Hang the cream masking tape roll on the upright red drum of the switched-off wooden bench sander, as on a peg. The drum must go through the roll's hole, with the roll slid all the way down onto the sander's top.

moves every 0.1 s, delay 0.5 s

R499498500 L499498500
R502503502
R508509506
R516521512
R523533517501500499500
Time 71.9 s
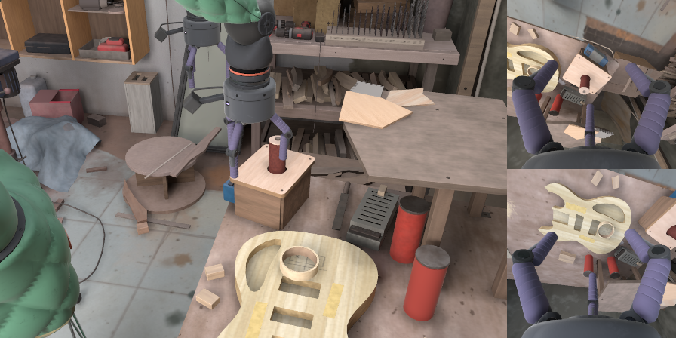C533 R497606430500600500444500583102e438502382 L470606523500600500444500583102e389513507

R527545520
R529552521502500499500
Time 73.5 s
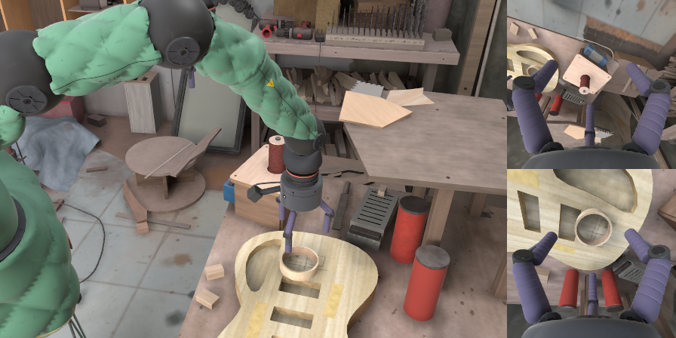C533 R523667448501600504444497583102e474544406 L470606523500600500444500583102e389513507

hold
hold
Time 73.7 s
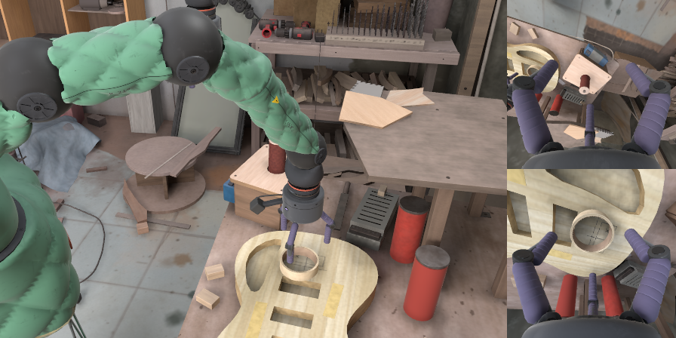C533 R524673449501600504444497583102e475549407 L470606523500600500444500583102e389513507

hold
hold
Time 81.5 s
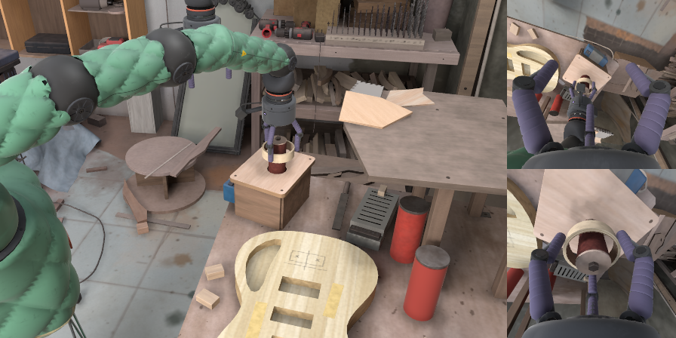C533 R515657520502600504444498583083e460570453 L470606524500600500444500583102e389513507

hold
hold
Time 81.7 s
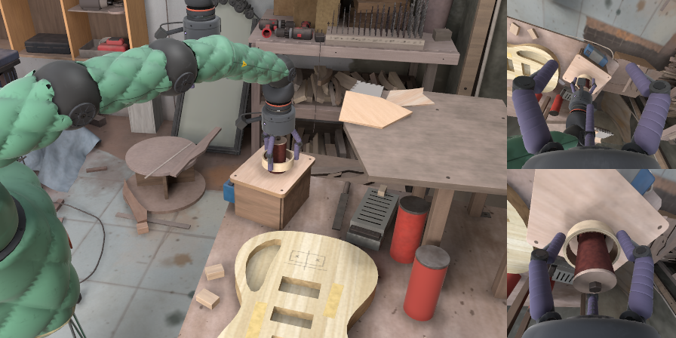C533 R515662520502600504444498583083e461573453 L470606524500600500444500583102e389513507

hold
R498500499501500500519
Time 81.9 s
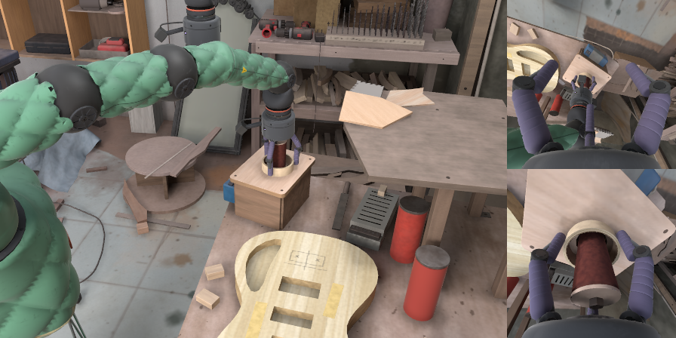C533 R515664520502600504444498583083e460575453 L470606524500600500444500583102e389513507

hold
hold
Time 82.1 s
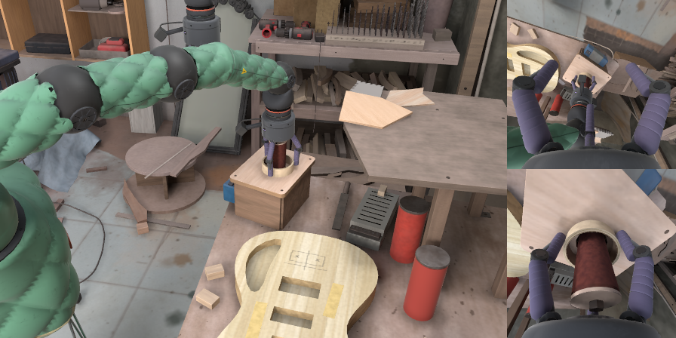C533 R515664520502600504444498583083e460575454 L470606524500600500444500583102e389513507

hold
hold
R499499498
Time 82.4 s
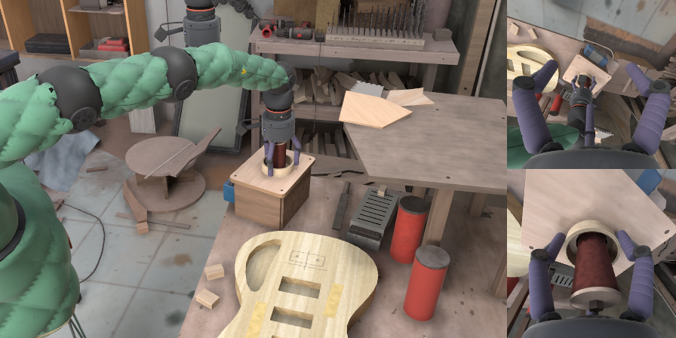C533 R515664520502600504444498583083e460575454 L470606524500600500444500583102e389513507

hold
hold
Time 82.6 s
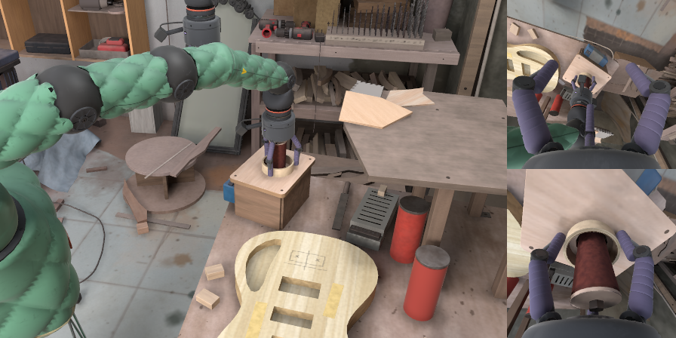C533 R515664520502600505444498583083e460575453 L470606524500600500444500583102e389513507

R499494499
R499486499
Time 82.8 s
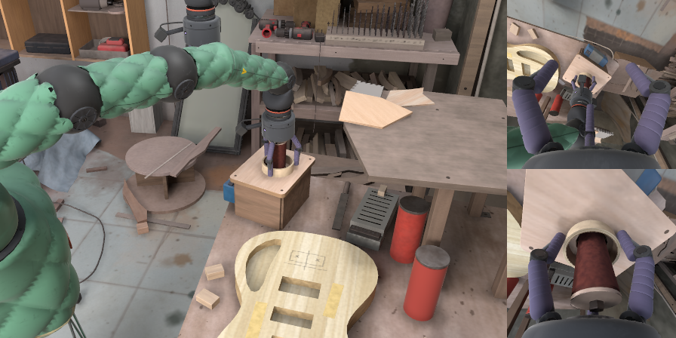C533 R515665520502600505444497583094e460575453 L470606524500600500444500583102e389513507

R499474499
R498462499
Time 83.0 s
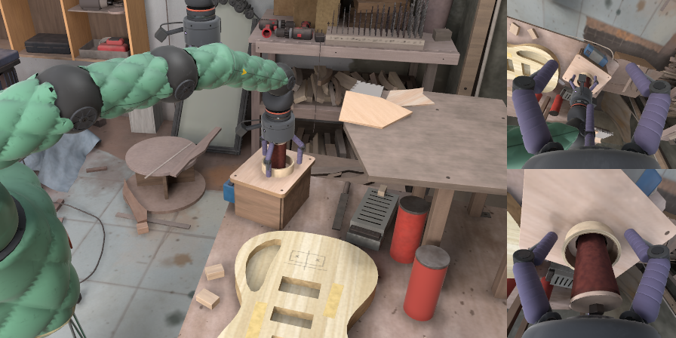C533 R515665520502600505444497583102e461575453 L470606524500600500444500583102e389513507

R498452498
R498443498
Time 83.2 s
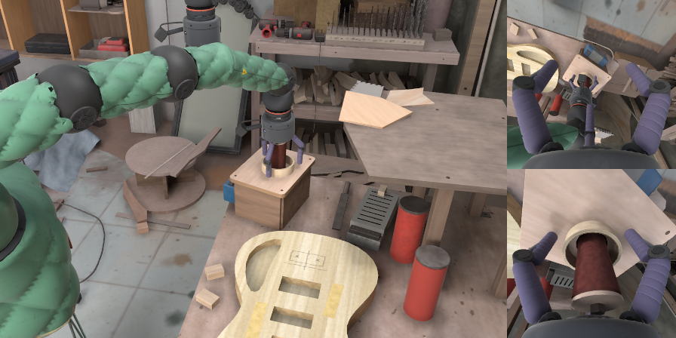C533 R515665520502600505444497583102e461575453 L470606524500600500444500583102e389513507

R498441497
R497443497
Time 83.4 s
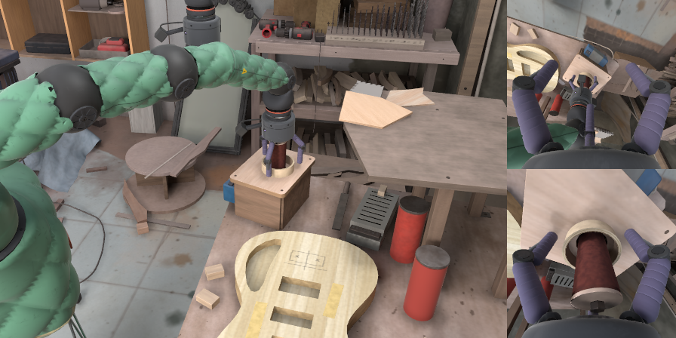C533 R515663520502600505444497583102e461572453 L470606524500600500444500583102e389513507

R496452496
R495464495
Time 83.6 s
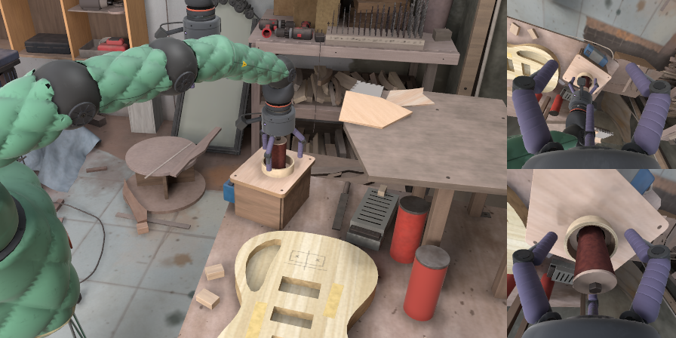C533 R515657521502600505444497583102e460567452 L470606524500600500444500583102e389513507

R495476495
hold
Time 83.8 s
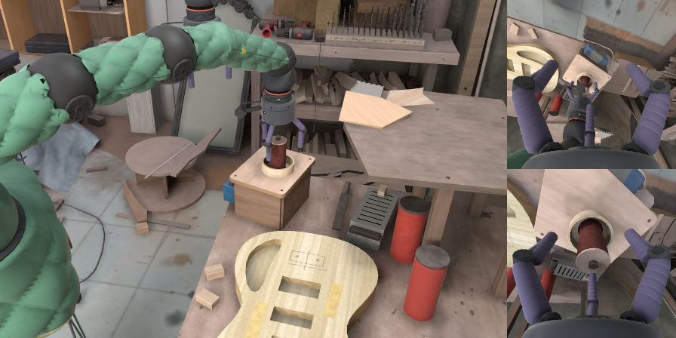C533 R515648520503600505444497583102e460561451 L470606524500600500444500583102e389513507

hold
hold
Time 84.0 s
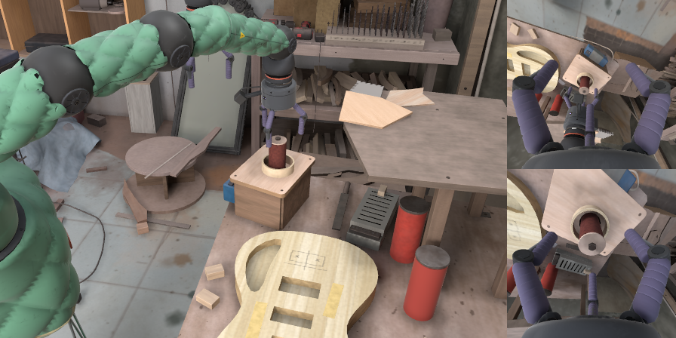C533 R515639520503600505444497583102e459556450 L470606524500600500444500583102e389513507

hold
hold
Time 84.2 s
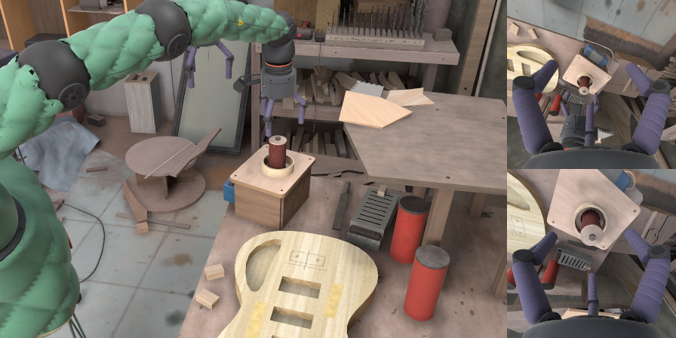C533 R514633519503600505444497583102e459552449 L470606524500600500444500583102e389513507

R499498498
hold
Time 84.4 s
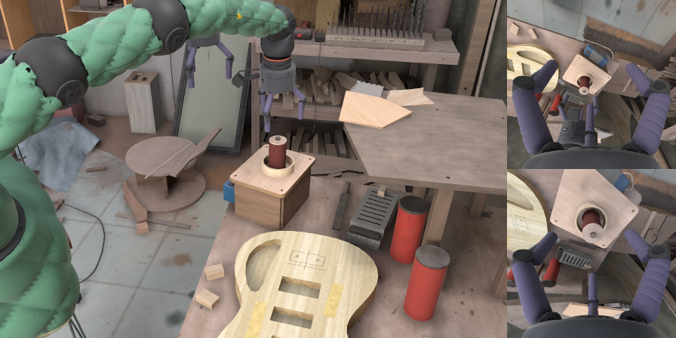C533 R514631519502600505444497583102e459551448 L470606524500600500444500583102e389513507

hold
hold
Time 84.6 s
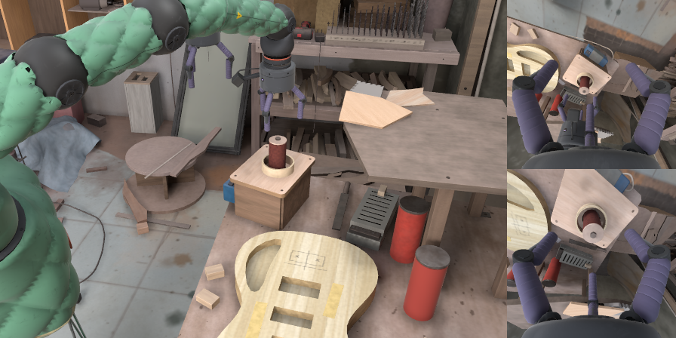C533 R514631519502600505444497583102e459551448 L470606524500600500444500583102e389513507

hold
hold
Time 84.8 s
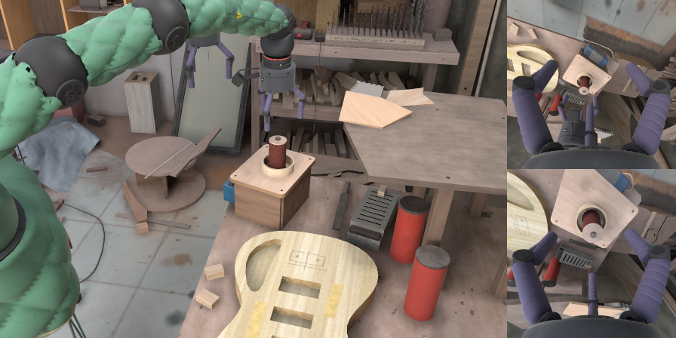C533 R514631519502600505444497583102e459551448 L470606524500600500444500583102e389513507

hold
hold
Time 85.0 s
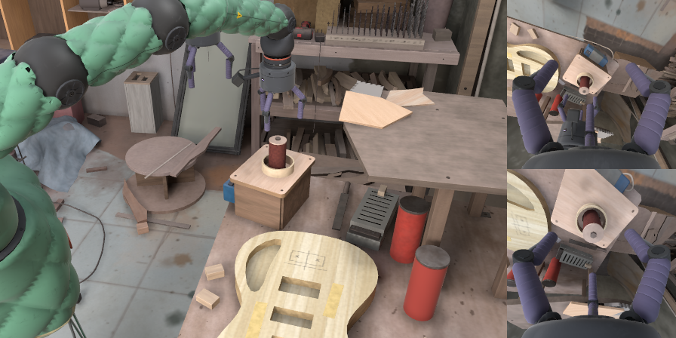C533 R514631519502600505444497583102e459551448 L470606524500600500444500583102e389513507

hold
hold
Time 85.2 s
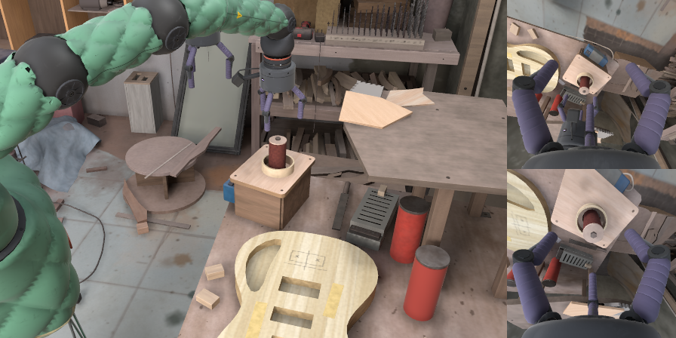C533 R514631519502600505444497583102e459551448 L470606524500600500444500583102e389513507

done
